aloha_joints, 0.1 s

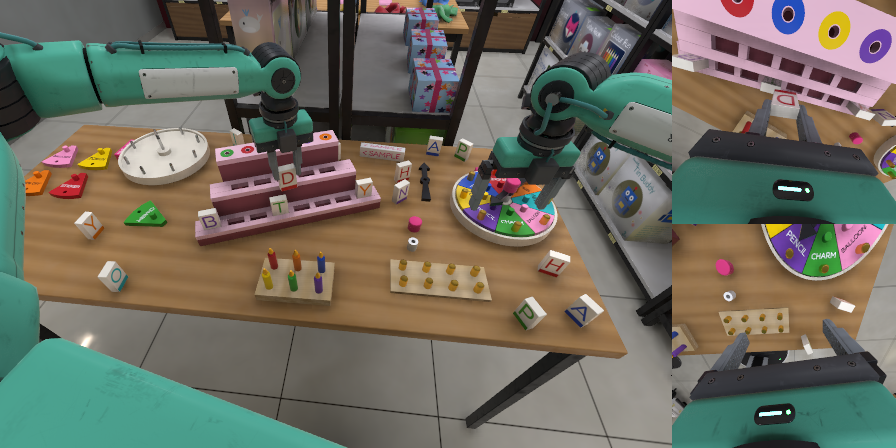R joints 95 32 -92 92 -86 91 -139, 627 -138 985, 0 -1 -100, 32 -95 0, 110. L joints 103 48 -108 95 97 -82 85, 623 294 952, -1 2 -100, 65 -76 -2, 37. Torso joints 602. Base. Camera 131 25 1392, 64 21 -74, 31 -95 0
[1.798, 0.836, -1.891, 1.655, 1.700, -1.424, 1.487, 0.33, 1.656, 0.563, -1.605, 1.605, -1.504, 1.582, -2.429, 1.00, 0.602, 0.000, 0.000, 0.000]

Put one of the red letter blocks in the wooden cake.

[1.747, 0.720, -1.871, 1.564, 1.687, -1.399, 1.440, 0.25, 1.656, 0.564, -1.605, 1.605, -1.504, 1.581, -2.428, 1.00, 0.602, 0.000, 0.000, 0.000]
